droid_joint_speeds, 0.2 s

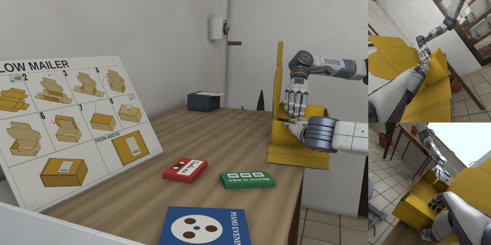R joints 59 35 -58 79 102 -74 -63, 571 -104 832, 1 15 -99, -9 98 15, 56, tips 15 13 124, 21 84 125, 4 85 125, -12 83 121, -27 79 109. L joints 32 52 -47 91 128 -46 -81, 528 163 784, 16 -53 -83, -23 80 -56, 29, tips 55 -104 74, 30 -142 99, 4 -153 102, -18 -141 101, -39 -121 88. Torso joints 612. Base. Camera 483 1091 1079, 40 -89 -24, -91 -41 0

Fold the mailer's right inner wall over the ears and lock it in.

[0.00, -0.03, -0.10, -0.12, -0.11, -0.06, 0.03, 0.57, 0.000, 0.000, 0.000, 0.000, 0.000, 0.000, 0.000, 0.000, 0.000, 0.000, -0.006, 0.001, 0.000, 0.000, 0.000, 0.08, -0.02, -0.13, -0.04, -0.14, -0.02, 0.14, 0.71, 0.000, 0.000, 0.000, -0.004, -0.005, -0.005, 0.000, 0.000, 0.000, 0.003, -0.009, -0.007, 0.000, 0.000, 0.000, 0.000, 0.000, 0.000, 0.00]
